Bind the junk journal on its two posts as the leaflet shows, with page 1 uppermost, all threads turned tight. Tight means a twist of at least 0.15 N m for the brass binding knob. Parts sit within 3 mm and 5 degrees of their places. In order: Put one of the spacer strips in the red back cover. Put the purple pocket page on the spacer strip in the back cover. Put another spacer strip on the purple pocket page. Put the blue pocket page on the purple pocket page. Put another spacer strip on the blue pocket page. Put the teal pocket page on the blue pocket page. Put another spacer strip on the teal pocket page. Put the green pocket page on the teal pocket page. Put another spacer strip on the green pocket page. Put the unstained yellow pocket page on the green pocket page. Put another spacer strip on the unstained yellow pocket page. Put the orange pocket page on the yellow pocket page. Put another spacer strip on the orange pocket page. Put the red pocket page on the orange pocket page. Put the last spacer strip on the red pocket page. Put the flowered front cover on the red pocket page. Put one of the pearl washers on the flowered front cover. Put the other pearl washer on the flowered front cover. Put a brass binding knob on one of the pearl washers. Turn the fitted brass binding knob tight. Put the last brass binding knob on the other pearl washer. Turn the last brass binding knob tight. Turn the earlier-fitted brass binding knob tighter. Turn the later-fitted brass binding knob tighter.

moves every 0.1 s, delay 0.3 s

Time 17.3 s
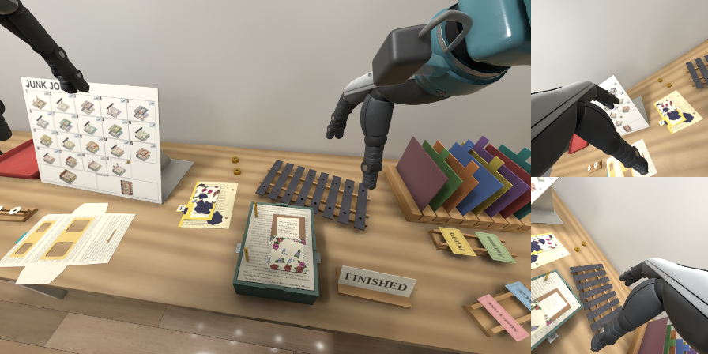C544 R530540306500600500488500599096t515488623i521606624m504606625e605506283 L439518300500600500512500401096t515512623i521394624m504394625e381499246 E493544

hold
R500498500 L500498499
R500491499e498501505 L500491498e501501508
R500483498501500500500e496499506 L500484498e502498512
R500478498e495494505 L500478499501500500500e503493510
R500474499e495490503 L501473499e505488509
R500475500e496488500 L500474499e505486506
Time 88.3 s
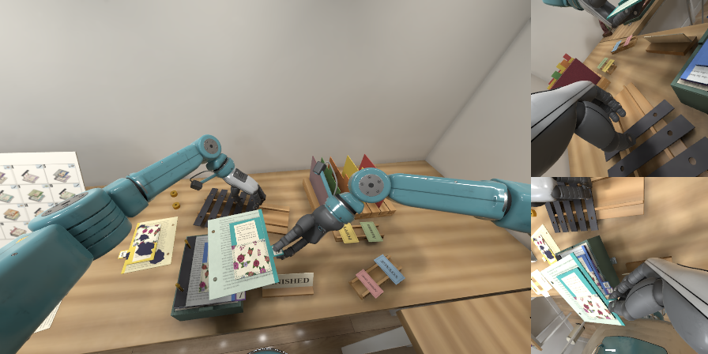C544 R504596295413504451500600509000t515540624i522552625m504551625e612556286 L485620345503600500402503517034t515478625i521429626m504428625e428564291 E493544

R499504500
hold
hold
R495499499500501501500
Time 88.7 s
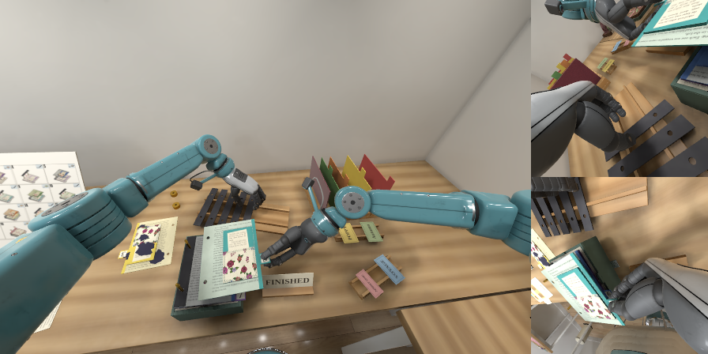C544 R499604295411503454500600506000t515540624i522552625m504551625e608561288 L485620345503600500402503517034t515478625i521429626m504428625e428564291 E493544

R489499497499502501500
R482499496499502501500
R479500497499502502500t500512495m500497499
R478501498e485502511
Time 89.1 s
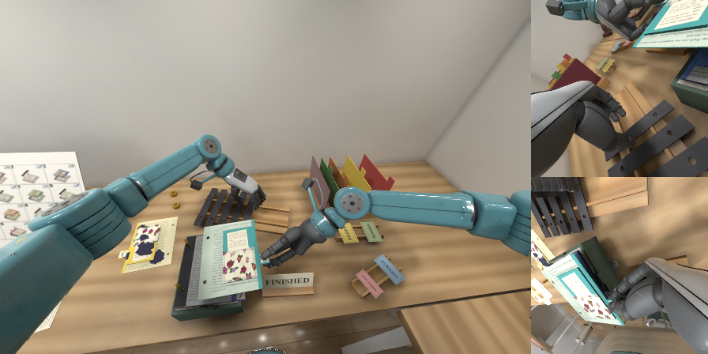C544 R498604295411502455500600506000t515540624i522552625m504551625e607561288 L485620345503600500402503517034t515478625i521429626m504428625e428564291 E493544

R480501498e485501512
R484501499
R487501500
R493500500
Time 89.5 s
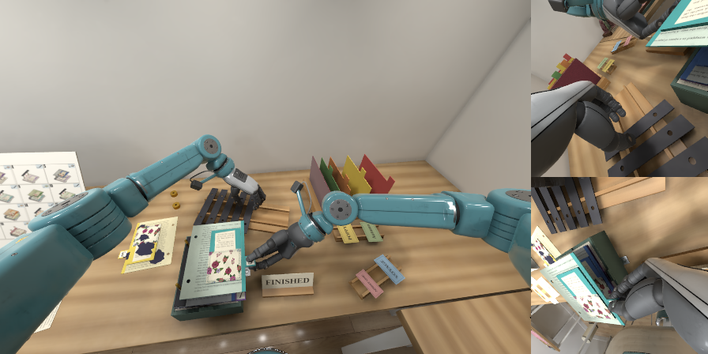C544 R490604294410500457498600504000t515540624i522552625m504552625e602563292 L485620345503600500402503517034t515478625i521429626m504428625e428564291 E493544

hold
R500500500
hold
R500501500
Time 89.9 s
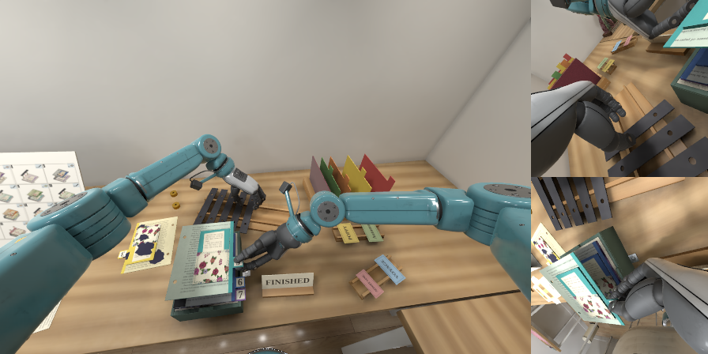C544 R485604293410500457498600504000t515540624i522552625m503552625e597563295 L485620345503600500402503517034t515478625i521429626m504428625e427564291 E493544

R500503500
R499506500500499500500
hold
R500502500
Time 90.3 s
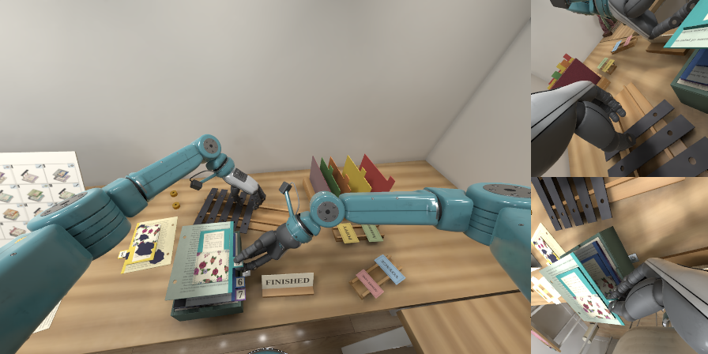C544 R485604293410500457498600504000t515540624i522552625m503551625e597563295 L485620345503600500402503517034t515478625i521429626m504428625e427564291 E493544

R500502501
R500504501
R501503500
R501502500
